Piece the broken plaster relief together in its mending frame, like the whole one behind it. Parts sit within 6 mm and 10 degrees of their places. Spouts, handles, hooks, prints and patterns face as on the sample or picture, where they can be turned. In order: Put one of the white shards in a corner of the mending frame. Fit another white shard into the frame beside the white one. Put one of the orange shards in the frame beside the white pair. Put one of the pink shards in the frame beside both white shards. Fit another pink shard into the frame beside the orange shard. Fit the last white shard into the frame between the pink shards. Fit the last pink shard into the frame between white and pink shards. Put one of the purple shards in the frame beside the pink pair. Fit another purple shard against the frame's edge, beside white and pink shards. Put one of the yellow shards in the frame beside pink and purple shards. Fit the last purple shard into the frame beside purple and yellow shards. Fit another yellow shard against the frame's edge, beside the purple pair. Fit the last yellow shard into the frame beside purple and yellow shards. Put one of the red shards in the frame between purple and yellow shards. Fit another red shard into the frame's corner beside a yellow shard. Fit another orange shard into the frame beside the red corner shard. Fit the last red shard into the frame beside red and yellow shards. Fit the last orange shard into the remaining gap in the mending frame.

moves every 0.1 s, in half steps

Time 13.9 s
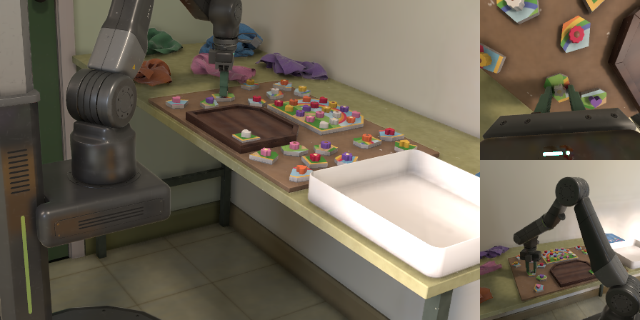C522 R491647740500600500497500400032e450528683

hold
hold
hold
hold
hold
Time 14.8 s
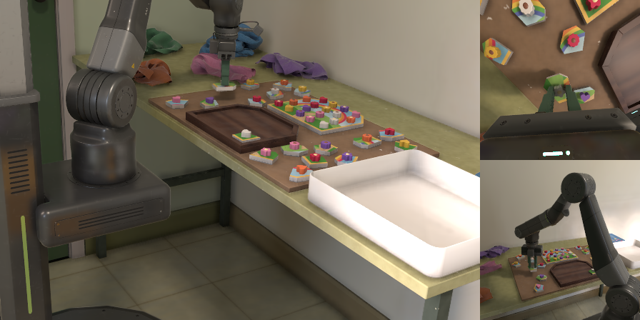C522 R492637737500600500511500401022e448525678

R522456424500444500500
R528476398500436500500
R531490387500432500500
R531496383498430501500
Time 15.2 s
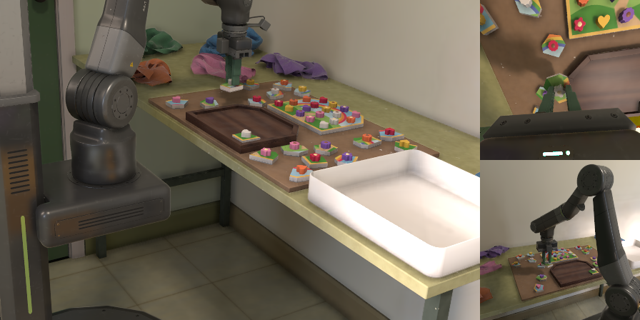C522 R498633715500600501556501417022e447518664

R531498383497430499500
R531500383499430498500
R532500385500430500500
R534498384500430500500
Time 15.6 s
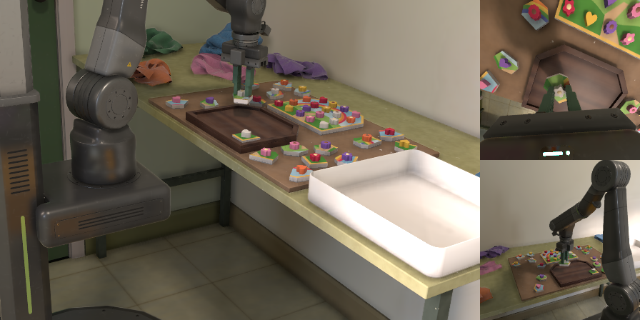C522 R505633691499600501590501456022e447515651

R534498384497430499500
R532500385497430499500
R531504389499432498500
R530508398499436498500
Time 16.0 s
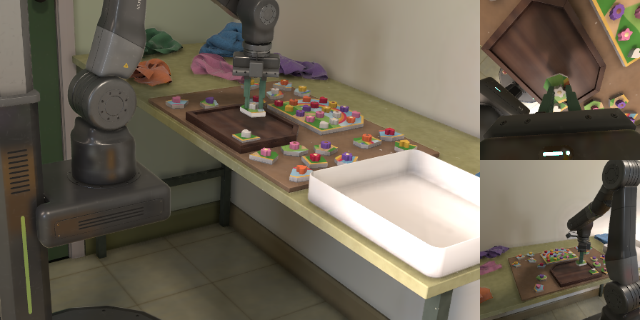C522 R511633669500600501600500499022e447513642

R522516424497450499500
R514524451497468499500
R507518477498484501500
R502506493500494500500
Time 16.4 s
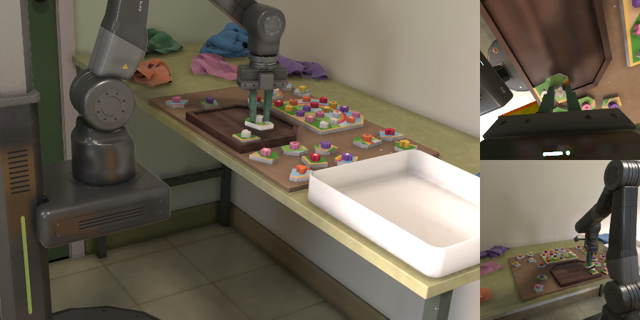C522 R514637657500600500597500526022e451514641

hold
hold
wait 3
R501500502
hold
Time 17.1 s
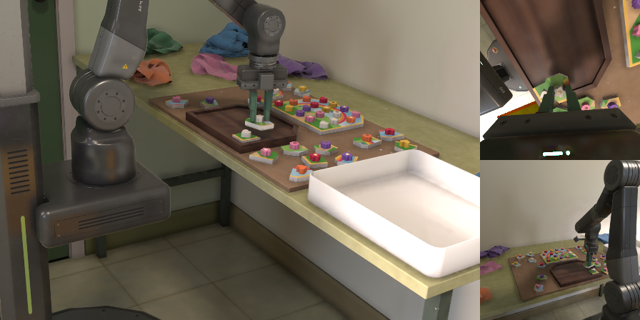C522 R515637658500600500597500526022e451514641

hold
hold
R498510501
R498522501
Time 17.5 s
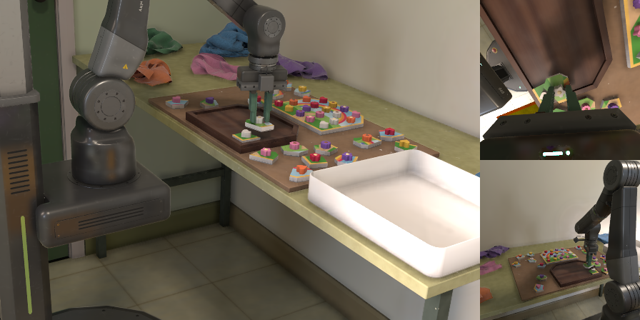C522 R515639658500600500597500526022e452514641

R498524501
R497520499
R499514496
R499512496
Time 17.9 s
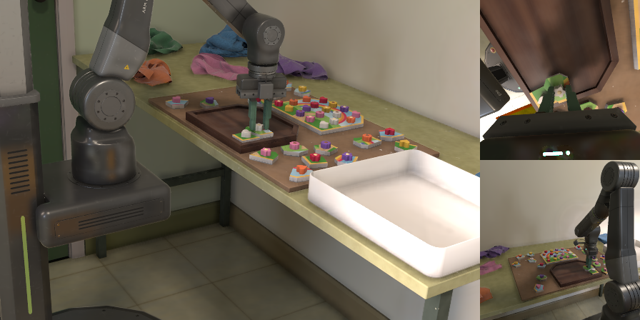C522 R515643657500600500597500526022e455515643

R499508498
R499506498500500500510
hold
hold
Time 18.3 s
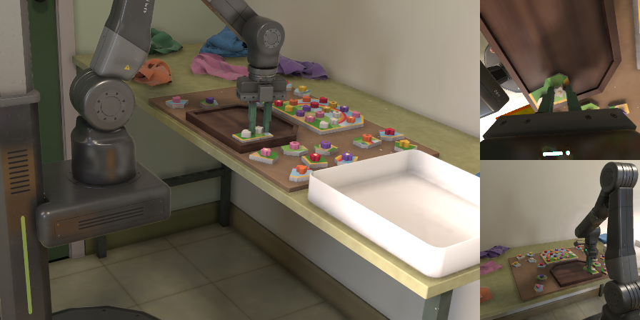C522 R514644657500600500597500526023e456515643

hold
hold
hold
R499478504500502500500
R500458515500506500500
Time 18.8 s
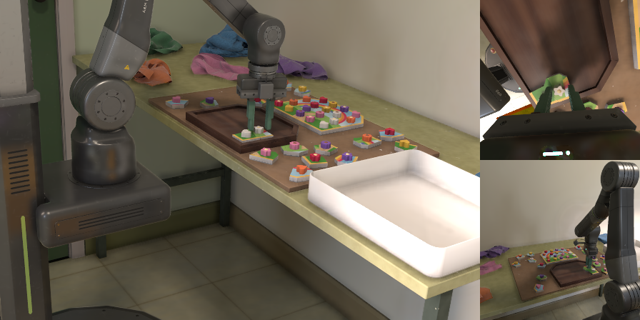C522 R515641658500600500597500525032e455515643

R505458542500514500500
R513472572500522500500
R519486599500530500500
R520494615500536500500
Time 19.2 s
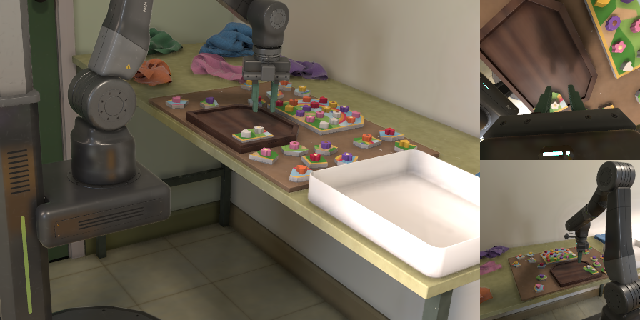C522 R518636675500600500600500507032e454515647

R520500622500536500500
R522500621500536500500
R522500619502538499500
R522500619502538499500
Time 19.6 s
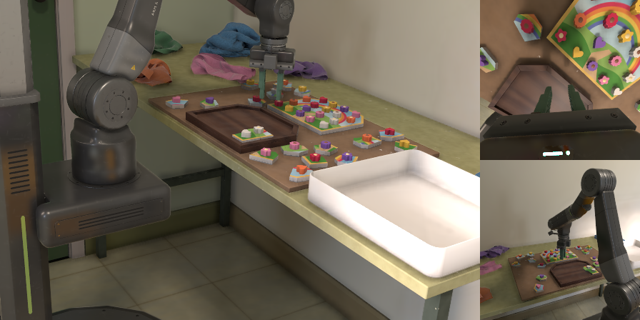C522 R522636701500600499598500479032e460521660

R520498620502536499500
R522498621502536499500
R522498619502536499500
R522500619502538499500
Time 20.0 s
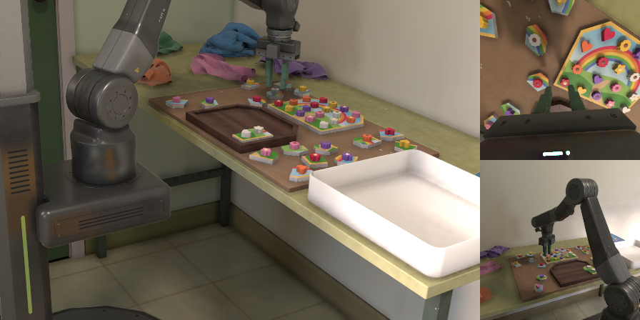C522 R527636728500600499588500453032e465529675

R522500619502538499500
R522498619502536499500
R522498619502536499500
R521500617502536499500
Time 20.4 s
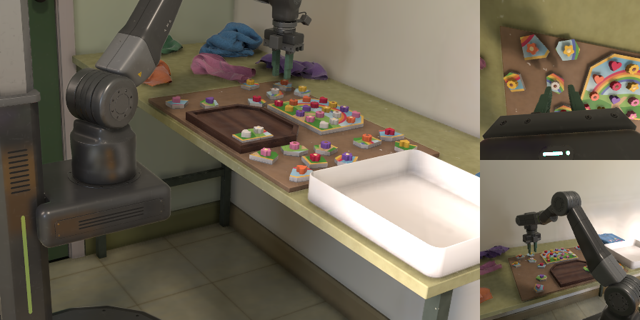C522 R532636754500600499572499431032e470542691

R520506613502536499500
R519514603502534499500
R514526575502526499500
R510532543502516499500
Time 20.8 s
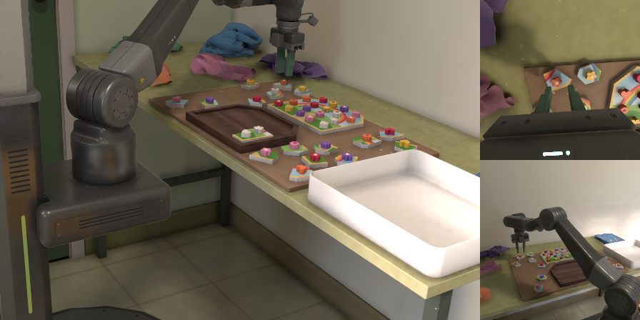C522 R536641774500600499555499416032e475561705

R503520516502508499500
hold
hold
R501498497
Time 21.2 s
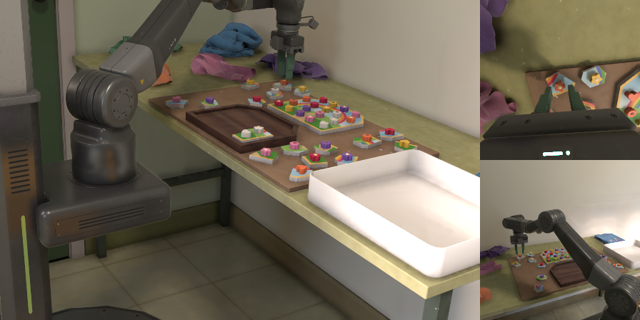C522 R536643775500600500553500415032e475564707

hold
R499500498
R499508498
R499518498
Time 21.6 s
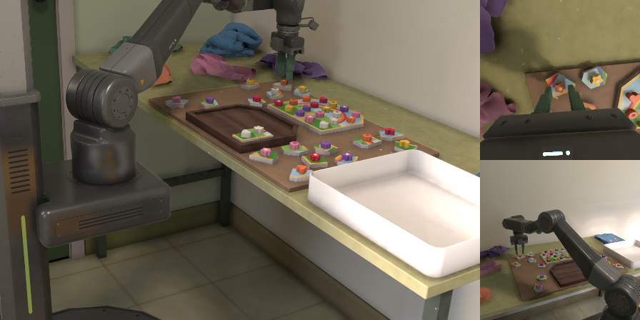C522 R536644775500600500553500415032e475565707

R499522496
R499516496501500502480
R499510498
R501506497500500500500
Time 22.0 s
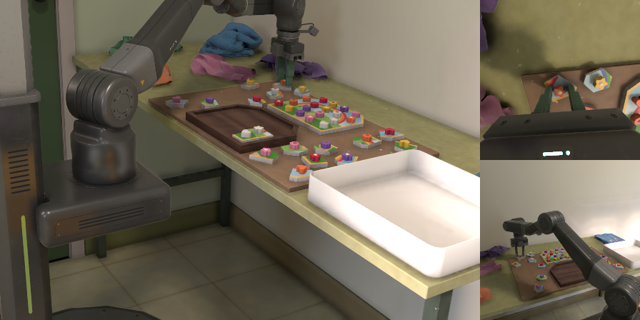C522 R536648775499600500553500415032e476566708

hold
hold
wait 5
R499496496
hold
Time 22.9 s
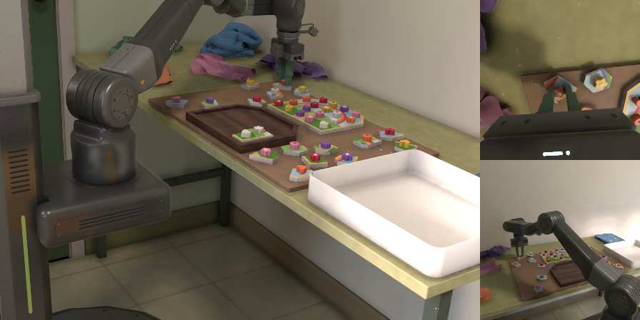C522 R536648775500600500553500415022e476566708

R499496496
hold
hold
R499472496500498500500
R498446492500494500500
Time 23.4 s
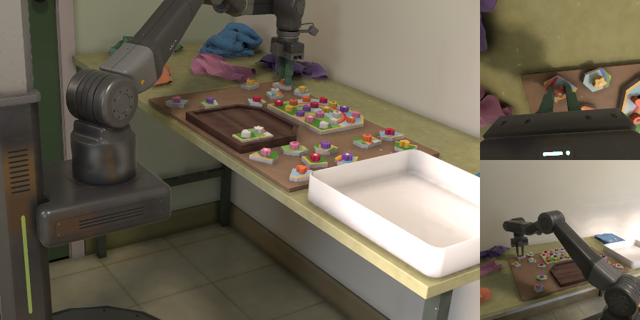C522 R536646775500600500554500416022e476565707

R495434472500486500500
R496438449500476500500
R493456418500470500500
R491476394500466500500
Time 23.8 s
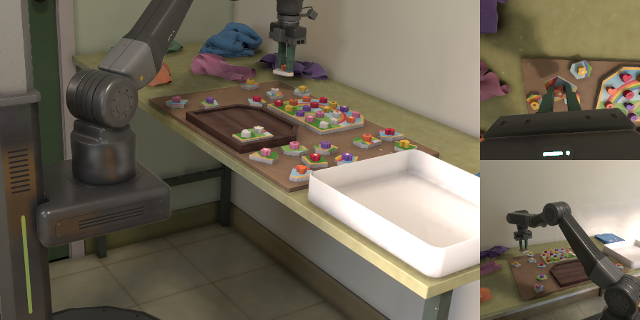C522 R535634764500600500566500425022e473552699

R488490380500464500500
R488494378500464500500
R488498380498464501500
R488498380498464501500
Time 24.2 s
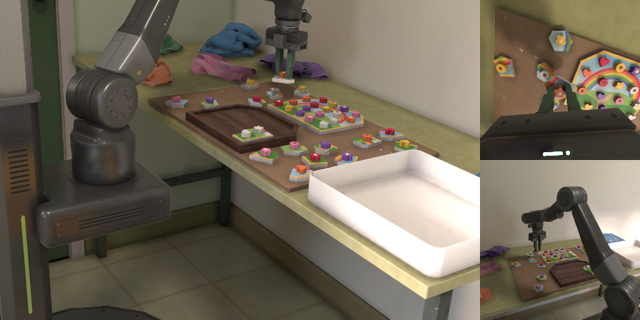C522 R533633739500600500584500446022e469536683

R488498380498464501500
R488498378500462500500
R488498380500462500500
R488498380498464501500
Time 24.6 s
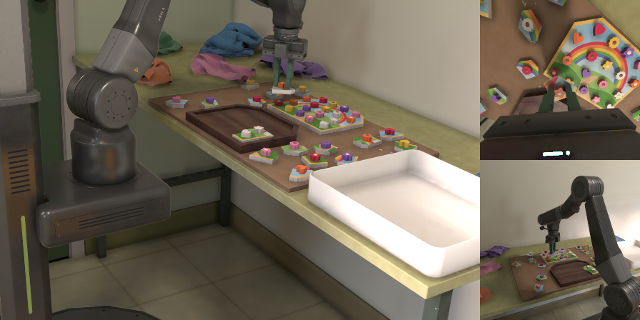C522 R530633713500600501596500471022e465526668

R488498380498464501500
R488498380500464500500
R488498380499464498500
R487498380497462499500
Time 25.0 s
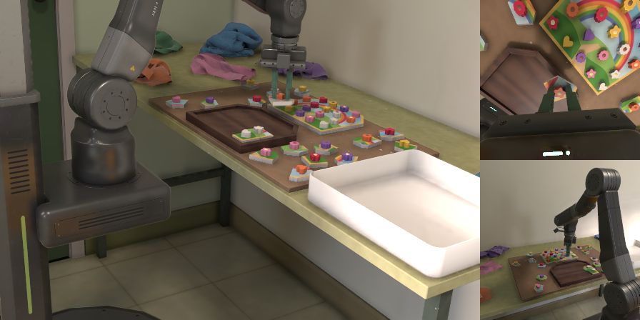C522 R528633687500600501600500498022e461519654

R488502386498464501500
R489506394498468501500
R491516421498474501500
R494522449500482500500
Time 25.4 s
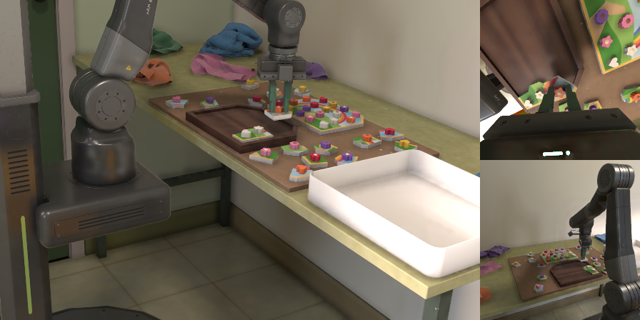C522 R526635665500600500598500522022e458516645

R496516476
R498504492499498498500
hold
hold
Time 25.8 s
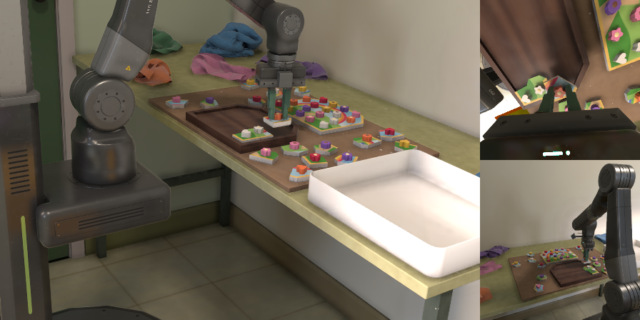C522 R526637662500600500597500525022e459516645

hold
hold
R501500502
hold
hold
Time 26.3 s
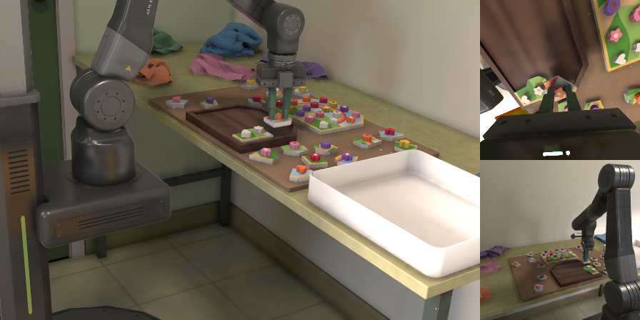C522 R526637662500600500597500525022e459517645

hold
R500510500
R500522500500498500500
R500524500
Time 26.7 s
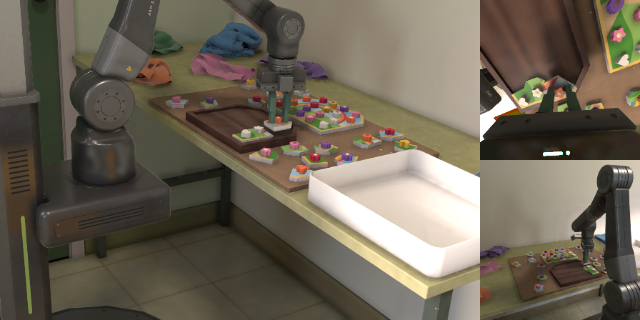C522 R526640663500600500597500526022e461517646

R497520499
R497514497
R498510494
R499508496
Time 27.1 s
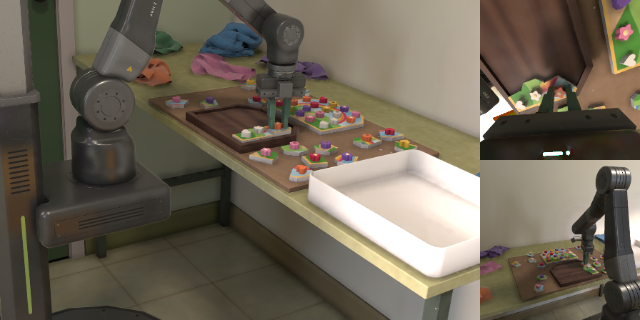C522 R526643662500600500597500526022e463518647

R499506498500500500510
hold
hold
hold
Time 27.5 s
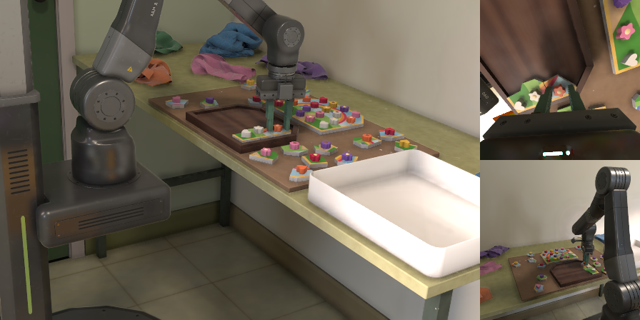C522 R526644662500600500597500526032e464519647

hold
hold
R497480497
R495462491500502500500
R490460470500504500500
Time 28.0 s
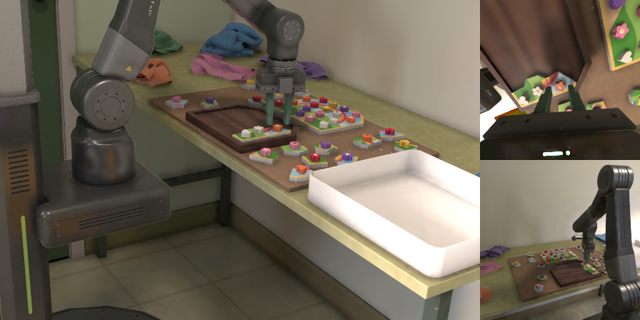C522 R526639660500600500597500525032e461517645

R484472444500508500500
R478484419500510500500
R475494403500512500500
R474504399500512500500
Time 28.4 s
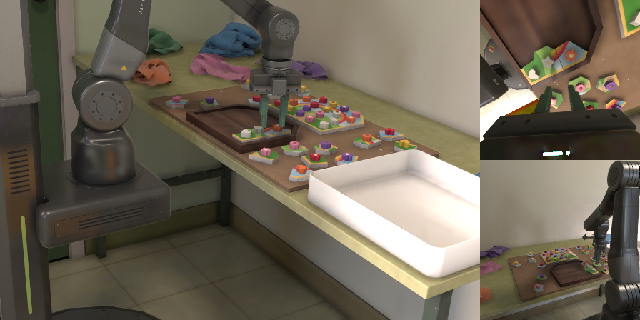C522 R521637642500600500598500518032e455514638

R475514409500512500500
R482526437500510500500
R489532466498506501500
R496522487
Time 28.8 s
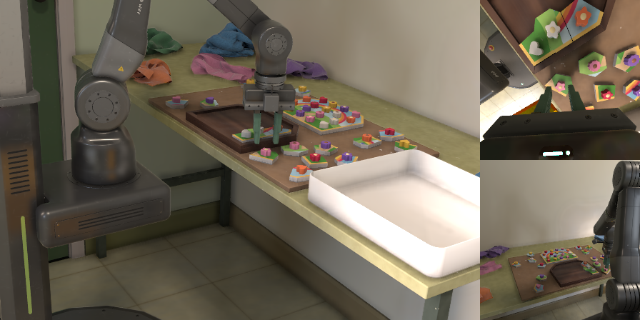C522 R518642631500600500599500512032e456514634

R499508496
hold
hold
R498510501500502500500
R500522500
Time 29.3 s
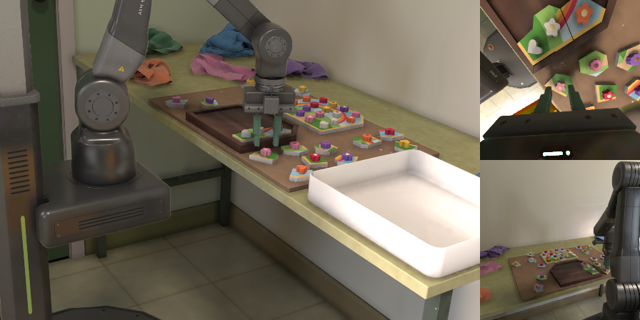C522 R518643630500600500599500511032e458515634

R500524500
R500518500500500500480
R498510501
R498506501
